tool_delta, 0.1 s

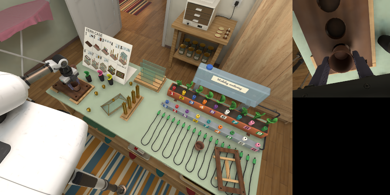R -488 845 667, 1 100 0, 49 0 87, 49. Base. Camera 916, 1 83 56, 100 -1 0

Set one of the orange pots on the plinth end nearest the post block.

R500500510500500500496 B500500500
